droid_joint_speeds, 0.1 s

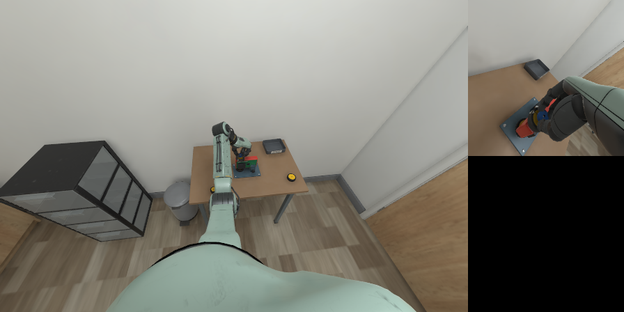R joints 22 39 73 -33 -97 61, 667 -349 169, 0 3 -100, -4 -100 -3, 13, tips 19 37 148, 33 71 150, 5 68 149, -14 52 68. Torso joints 634. Base. Head -26 48. Camera 103 -34 863, 61 -29 -74, -43 -90 0

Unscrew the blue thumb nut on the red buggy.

[0.01, 0.01, -0.01, 0.00, 0.01, 0.00, 1.00, 0.000, 0.000, 0.000, 0.000, 0.000, 0.000, 0.000, 0.000, 0.000, 0.000, 0.000, 0.000, 0.000, 0.000, 0.000, 0.00, 0.00, 0.00]
